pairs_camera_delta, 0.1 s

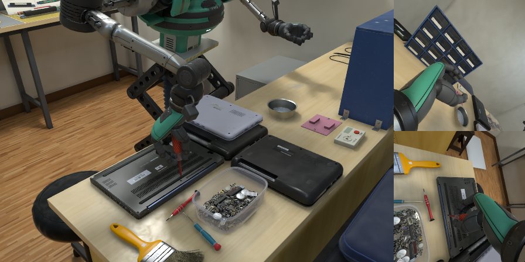R -45 62 854, 31 75 59, -95 27 16, 10, tips 16 33 124, 24 58 126, 5 56 125, -10 44 56, -22 42 50. L 373 -357 1317, -19 52 -83, -98 -5 20, 42, tips 15 -18 124, 23 -75 126, 6 -75 125, -10 -40 66, -21 -39 60. Base. Camera 584, -2 -86 -51

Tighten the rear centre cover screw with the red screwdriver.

R: position x=-1 y=+1 z=+0 rotation rx=-0.9 ry=-23.7 rz=-13.8 grip=-9 thumb thumb_x=+0 thumb_y=+16 thumb_z=-5 index index_x=-2 index_y=-9 index_z=-3 middle middle_x=+0 middle_y=-5 middle_z=-2 ring ring_x=+0 ring_y=+0 ring_z=+0 little little_x=+0 little_y=+0 little_z=+0 | L: position x=+0 y=+0 z=+0 grip=+1 thumb thumb_x=+0 thumb_y=+0 thumb_z=+0 index index_x=+0 index_y=+0 index_z=+0 middle middle_x=+0 middle_y=+0 middle_z=+0 ring ring_x=+0 ring_y=+0 ring_z=-1 little little_x=+0 little_y=+0 little_z=+0 | base forward=+0 left=+0 turn_left=+0.0
